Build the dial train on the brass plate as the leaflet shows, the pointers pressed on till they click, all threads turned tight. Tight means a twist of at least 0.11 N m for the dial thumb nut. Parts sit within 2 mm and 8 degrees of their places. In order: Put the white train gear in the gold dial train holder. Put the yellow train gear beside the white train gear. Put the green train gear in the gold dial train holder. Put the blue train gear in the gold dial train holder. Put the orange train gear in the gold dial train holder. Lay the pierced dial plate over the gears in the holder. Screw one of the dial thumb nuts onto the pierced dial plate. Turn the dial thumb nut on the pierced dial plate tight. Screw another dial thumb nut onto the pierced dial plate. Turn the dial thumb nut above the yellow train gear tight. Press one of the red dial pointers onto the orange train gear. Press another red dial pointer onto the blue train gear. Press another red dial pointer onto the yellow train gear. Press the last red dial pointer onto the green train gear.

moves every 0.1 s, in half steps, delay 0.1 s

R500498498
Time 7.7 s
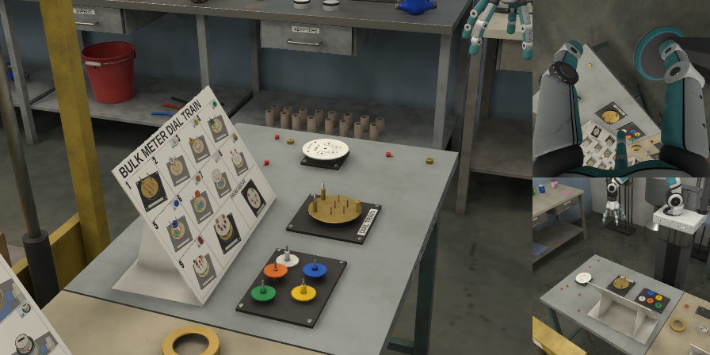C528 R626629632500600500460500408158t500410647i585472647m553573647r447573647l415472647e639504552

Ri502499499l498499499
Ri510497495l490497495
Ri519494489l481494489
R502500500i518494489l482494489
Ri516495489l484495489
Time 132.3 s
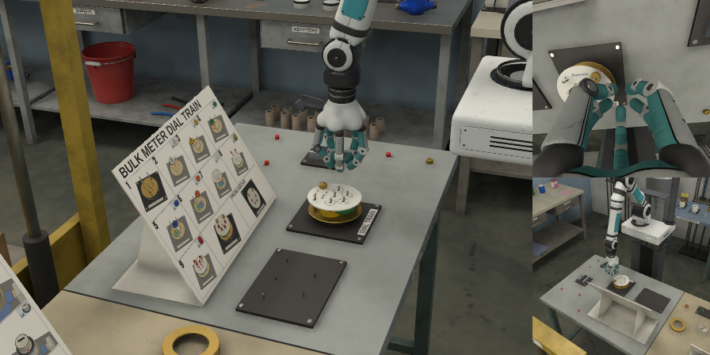C528 R542689619500600500598500519029t500478647i522493647m513518647r486518647l478493647e576531602

R585496562500458500500
R585498562500456500500
R585500562502454498500
R585502562502452498500
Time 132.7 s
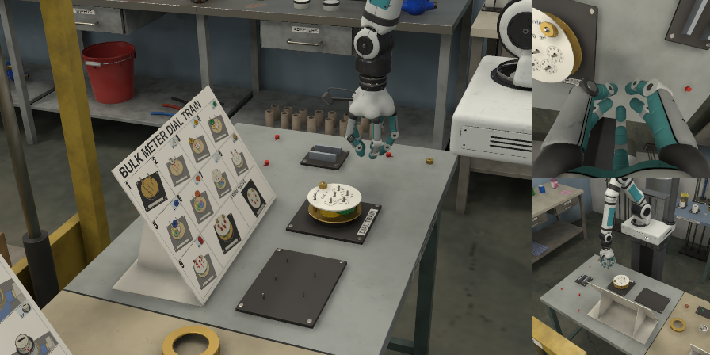C528 R560688632500600500587500550029t500478647i522493647m513518647r486518647l478493647e585529611

R584504560502452500500
R583504562500454500500
R583506562500456498500
R583510562502458498500
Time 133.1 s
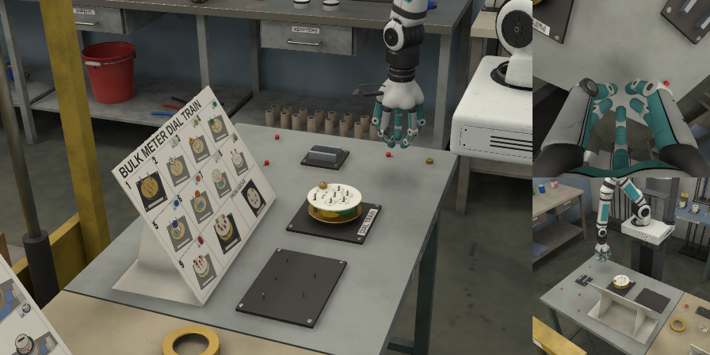C528 R578690646500600499565501576029t500478647i522493647m513518647r486518647l478493647e595530620

R580512558502462500500
R575514555502466500500
R564516547502474498500
R548518537502482498500
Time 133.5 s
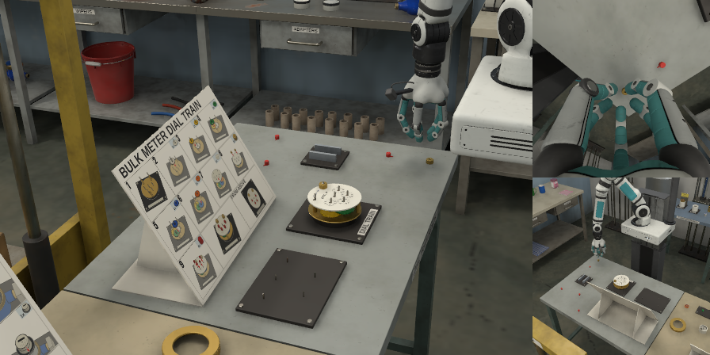C528 R594693657500600500544500590029t500478647i522493647m513518647r486518647l478493647e604533629

R530520524
R516518512500496500500
R507510505
hold
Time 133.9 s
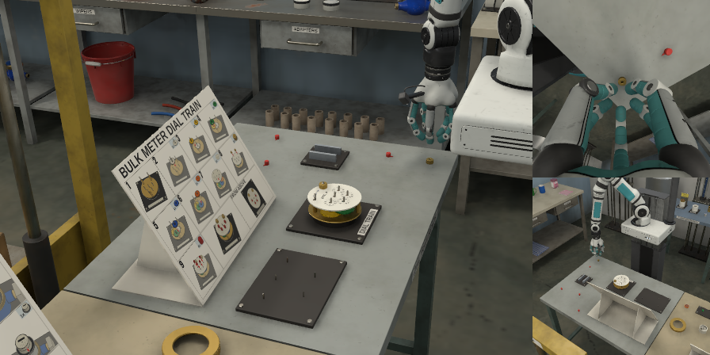C528 R598697661500600500540501592029t500478647i522493647m513518647r486518647l478493647e607536634

R500500498
hold
hold
hold
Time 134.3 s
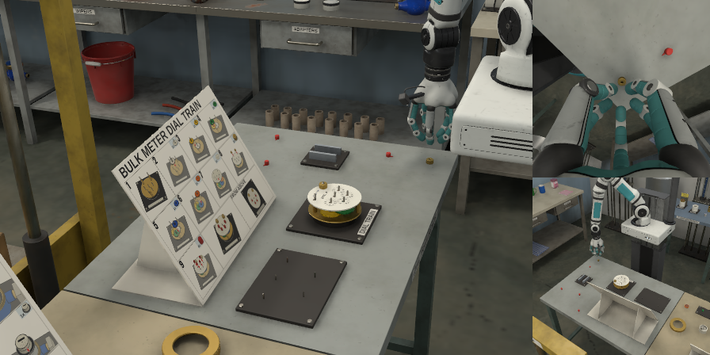C528 R598697661500600500540500592029t500478647i522493647m513518647r486518647l478493647e606536634

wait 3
R500500498
hold
hold
R502502498
R500516498
R496532499
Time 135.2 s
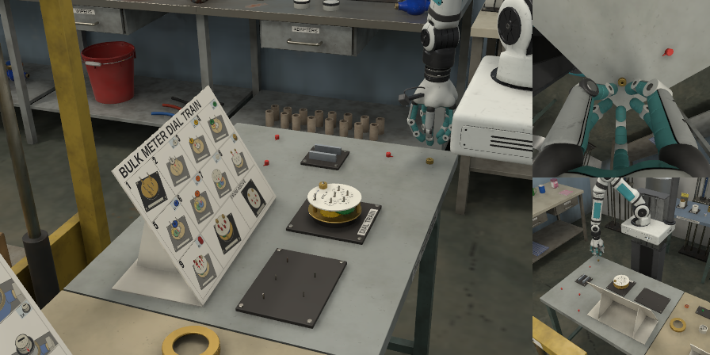C528 R598698660500600500540500592029t500478647i522493647m513518647r486518647l478493647e606537636

R496546499
R498550498
R500544498
R502532500502500500500
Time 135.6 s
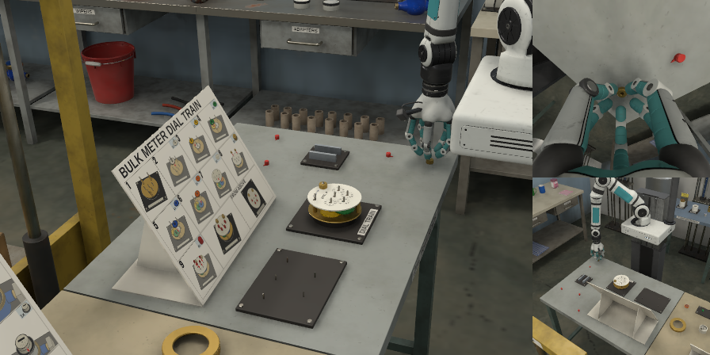C528 R597709661500600500540500592029t500478647i522493647m513518647r486518647l478493647e603546643

R502520498
R502512498
hold
hold
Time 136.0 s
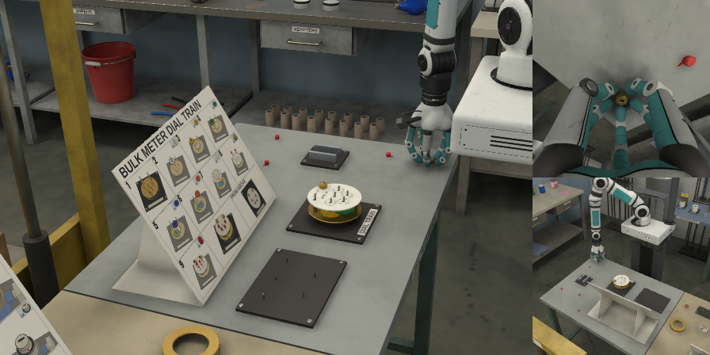C528 R597712661500600500540500592029t500478647i522493647m513518647r486518647l478493647e602549646

hold
Rt500504500i496501500m498497500r503497500l504501500
R500498500t500508500i492502500m496494500r505494500l507502500
Rt500510500i490503500m494492500r507492500l510503500
Rt500506499i494502499m497495499r504495499l506502499
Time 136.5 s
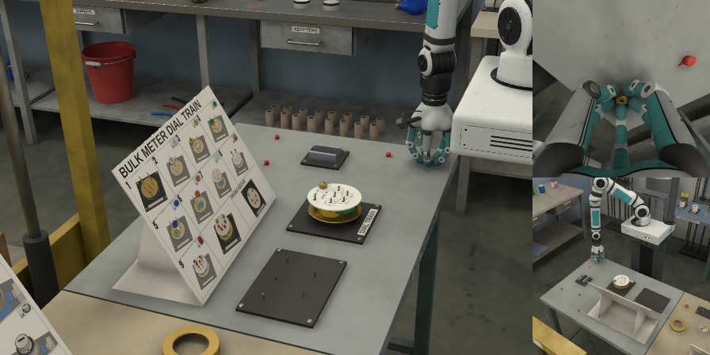C528 R597712661500600500540500592016t500485647i515495648m509513647r491513648l485495647e602549645

Ri494502499m496495499l506502499
R500500498t500504497i495502497m497496497r504495496l504501497
Rt500507496i491503494m494492494r506491494l508502495
Ri492503495m494493495r506492495
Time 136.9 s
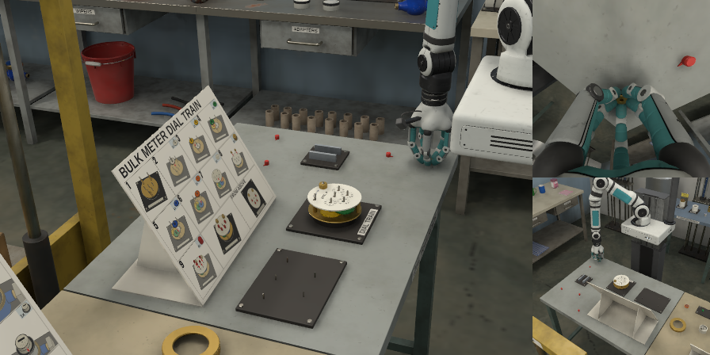C528 R597712661500600500540500592014t500486646i514495647m509512647r491512647l486496646e602549645

hold
Rt500506497
Ri492502496
hold
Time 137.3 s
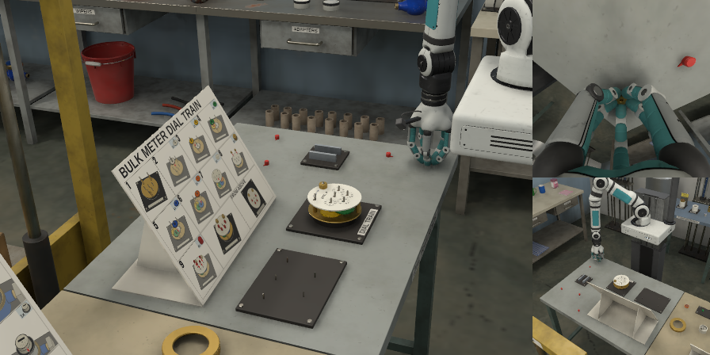C528 R597712661500600500540500592014t500486646i514495647m509512647r491512647l486495646e602549645

hold
R502486498
R499472496500496500500
R490458489500478500500
R479448479500456500500r507493496l506503497
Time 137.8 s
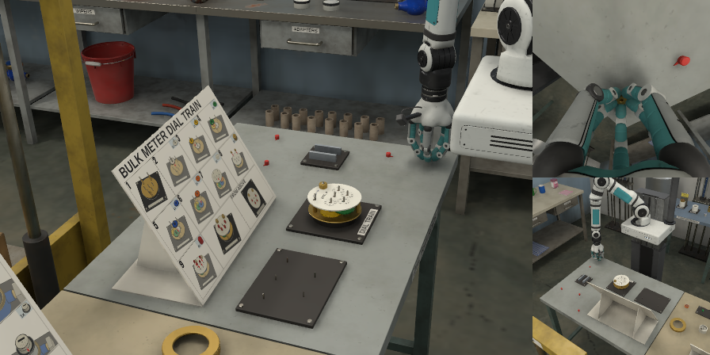C528 R596707660500600500534500594014t500486646i514495647m509512647r491512647l486495646e602544642

R460446464500430500500
R446452450500410500500
R441464446500400500500
R443472448498398500500
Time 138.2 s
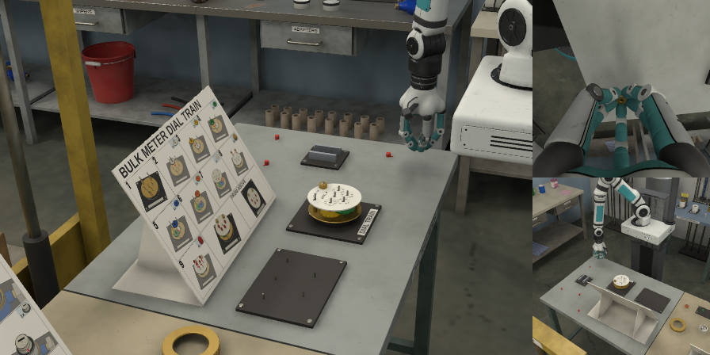C528 R586697650500600501472499596014t500486646i514495647m509512647r491512647l486496647e596535629

R446478452498398500500
R450482453500396500500
R452484455500396500500
R452486455498398500500
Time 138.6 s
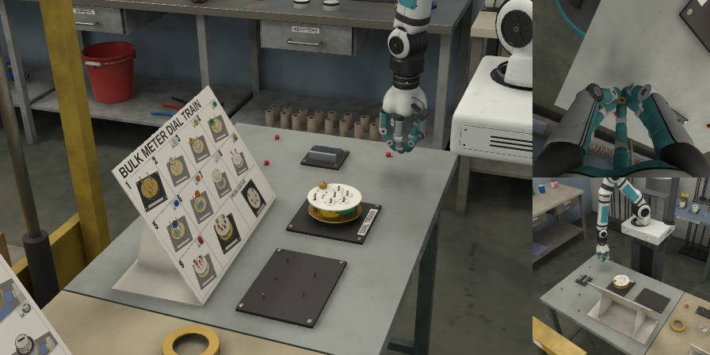C528 R573692639500600501408500540014t500486646i514495647m509512647r491512647l486496647e590532620

R453488457498398500500
R453490459498396500500
R455492458500396500500m494493495r506492494l507501496
R455492458500396502500
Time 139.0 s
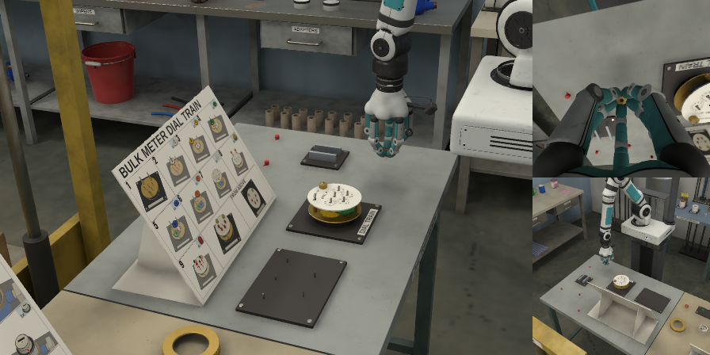C528 R563691631501600501404501473014t500486646i514495647m509512647r491512647l486496647e585530612

R455492458498396500500
R455492458498396500500
R453494459498396500500
R453494457498396500500
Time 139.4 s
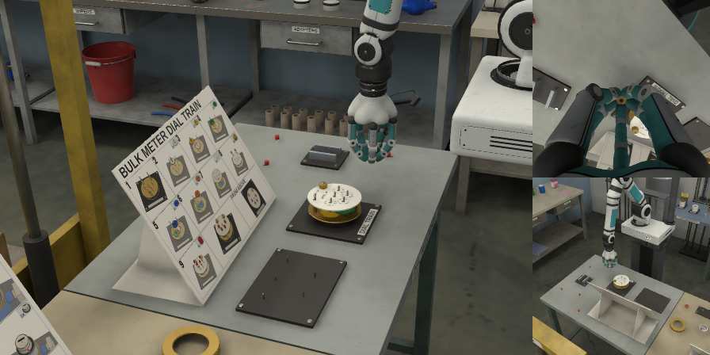C528 R553689622501600500451501413013t500486647i514495647m509512647r491512647l486495646e580530605

R452496455500396502500
R450496455500398502500
R448496453498398500500r507494495l506502497
R446498450498396500500
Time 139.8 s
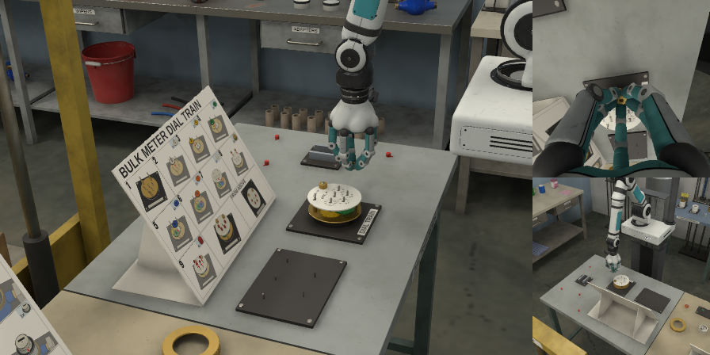C528 R542689612501600501526500404013t500486647i514495647m509512647r491512647l486495646e575531598

R441500446498396500500
R439502445498400500500
R441504448498416502500
R450506453498434502500
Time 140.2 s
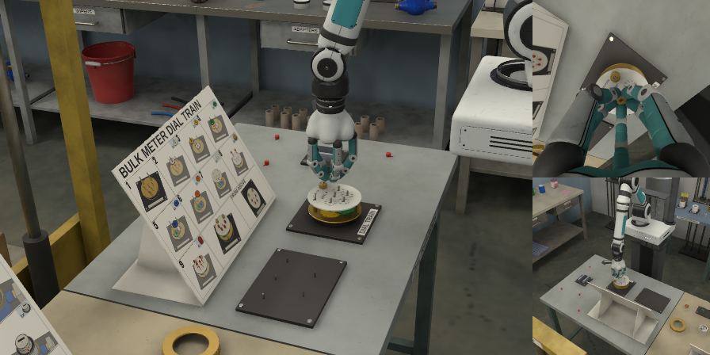C528 R528690600501600500584500445014t500486647i514495647m509512647r491512647l486495646e569534591

R464508467500458502500
R479510481500478500500
R491506491
R500502498498498500500
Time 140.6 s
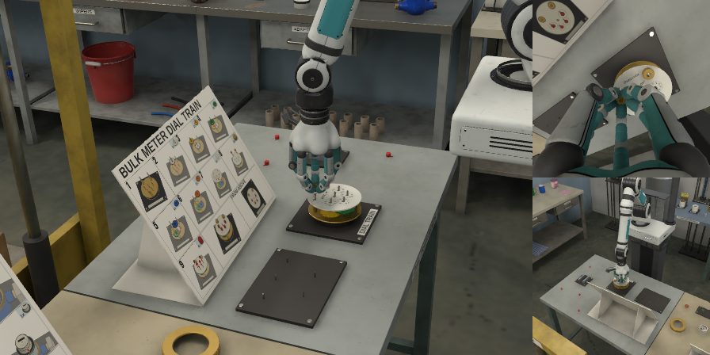C528 R522692595501600501593500464014t500486647i514495647m509512647r491512647l486495646e565537588

hold
R502498502i492502496r506493495
hold
hold
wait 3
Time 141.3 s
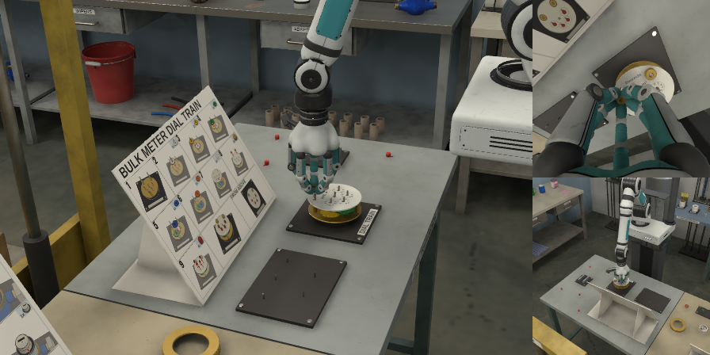C528 R522692595501600500594499465013t500486647i514495647m509512647r491512647l486495646e565537588

R505498503
hold
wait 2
R502500502
R502504502
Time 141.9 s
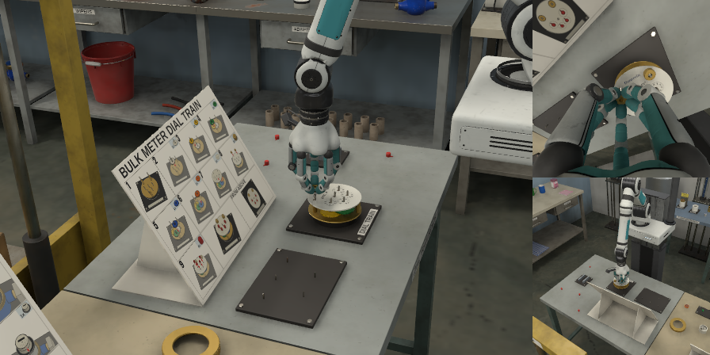C528 R522692595501600500593499464013t500486647i514495647m509512647r491512647l486495646e565537588

R502508502
R502510500
R502510500
R502508502t500507497r505493496l505502497
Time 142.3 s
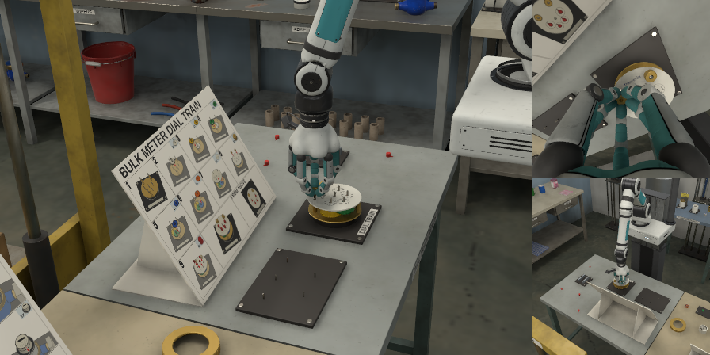C528 R522694595501600500593499465013t500486647i514495647m509512647r491512647l486495646e563538589

R504508501
R502510502
R502508500
hold
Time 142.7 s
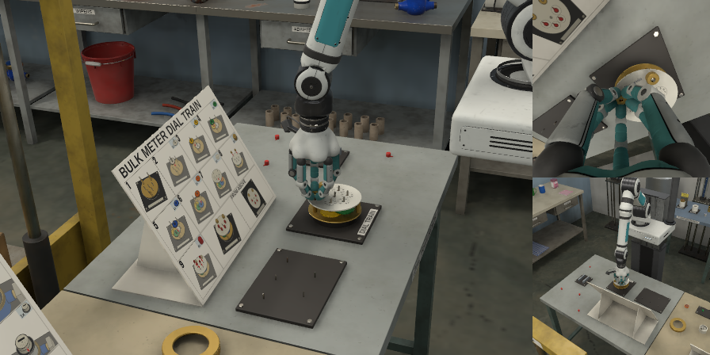C528 R522697595501600500593499464014t500486647i514495647m509512647r491512647l486496646e561540589

hold
hold
R504500499500502500500t500508496i491503495m492492494r507492495l507502497
R504500499500510500500t500510495i489503494m491491493r508490494l509503496
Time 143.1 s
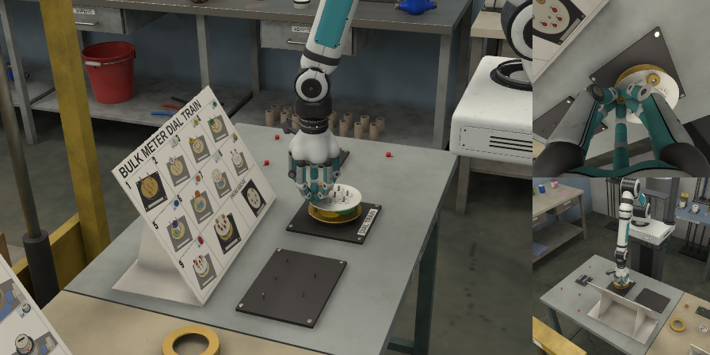C528 R522697595500600500593500463013t500486647i514495647m509512646r491512647l486496646e561540589

R504498499500546500500
R504498501500584500500
R504500501500602500500i488504493r508490493
R504500499500604500500
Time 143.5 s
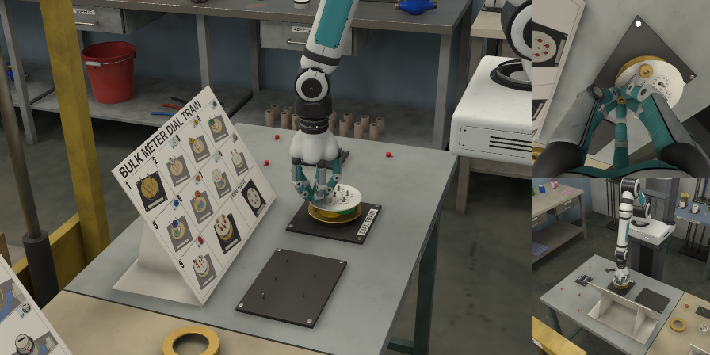C528 R522697595500600500555500416013t500486647i513495647m509512646r491512647l486496647e561540589

R504498499500604500500
R504498499500604500500
R502500500500606500500
R502500500500606500500t500510494i489504494l510502495
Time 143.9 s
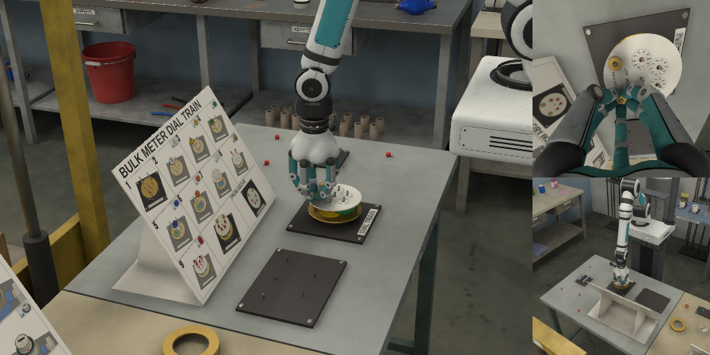C528 R522697595500600500489500401013t500486647i513495647m509512646r491511647l486496647e561540589

R502498500500604500500
R502498500500604500500
R502500500500604500500
R502500500500604500500
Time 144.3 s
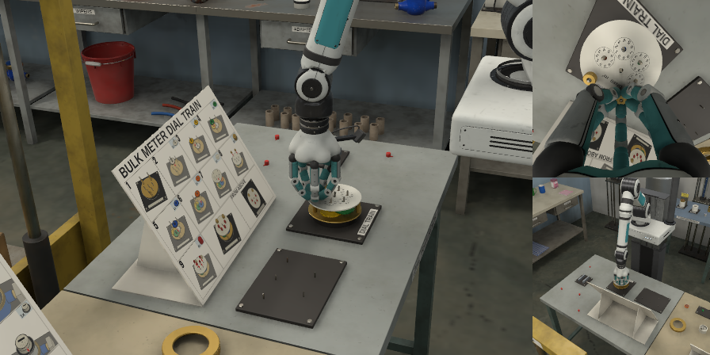C528 R522697595500600500422500437013t500486647i513495647m509512646r491511647l486496647e561540589

R502498500500604500500
R502498500500606500500
R502500500500606502500
R502500502500604502500
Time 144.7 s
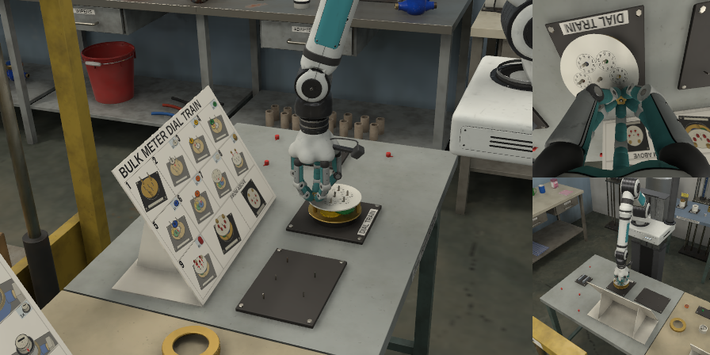C528 R522697595500600500401500511013t500486647i513495647m508512646r491511647l486496647e561540589

R502498502500604500500
R502498502500604500500
R502500502500604500500
R502498500498604502500
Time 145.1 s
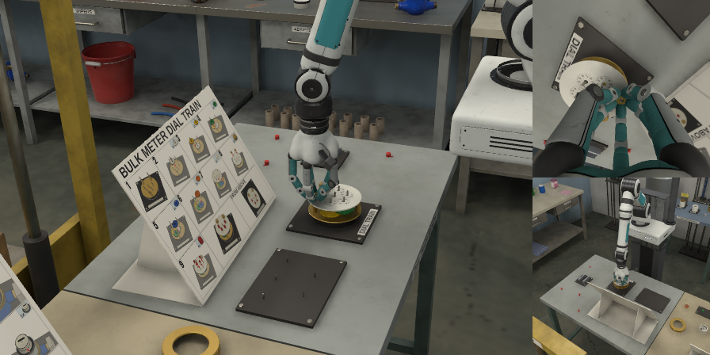C528 R522697595501600501437500578013t500486647i513495647m509512646r491512647l486496647e561540589

R502498502500606502500
R502500502500606500500
R502498500500604500500
R504498501500604500500
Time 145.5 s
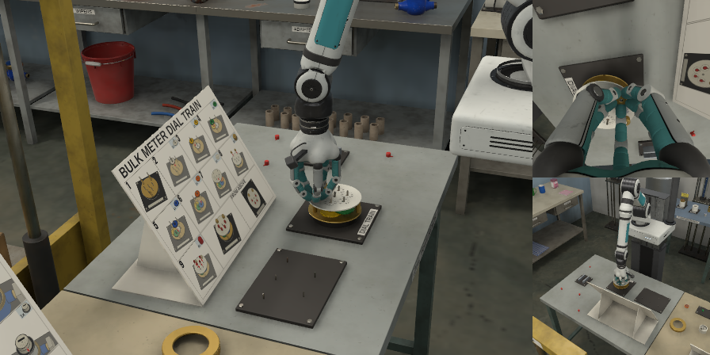C528 R522697595501600500511500599013t500486646i513495647m509512646r491512647l486496647e561540589

R504500501500604502500
R504500501500604502500
R504498499500604500500
R502498500500606500500
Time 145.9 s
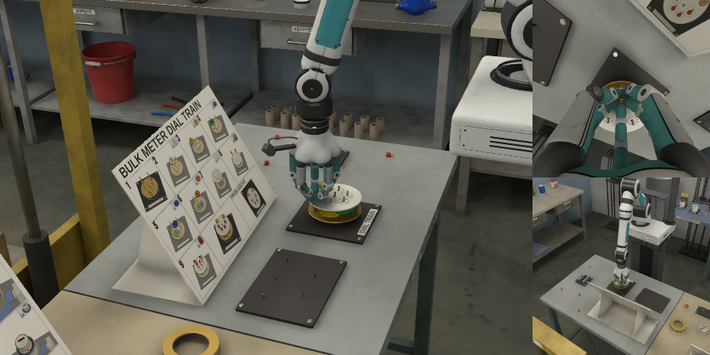C528 R522697595500600500578500563013t500486646i513495647m509512646r491512647l487496647e561540589

R504500501500606500500
R504500501500598500500
R504498499500560500500
R504498499500522500500
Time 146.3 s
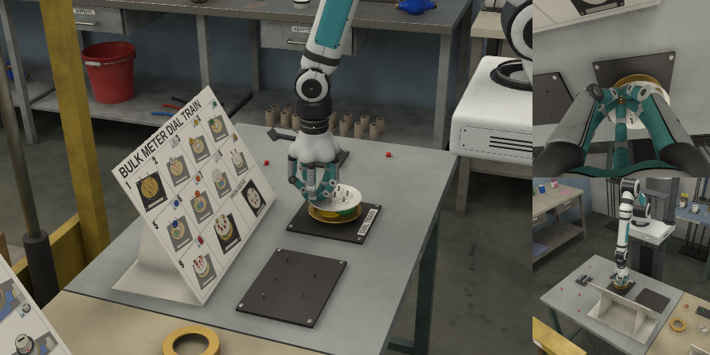C528 R522697595500600500600500503013t500486647i514495647m509512646r491511647l487496647e561540589

hold
hold
R504500501500496500500t500508496i492503496m493494496r506492495l507502496
R504500501500488500500t500503499i497501499m498498499r502497499l503501499
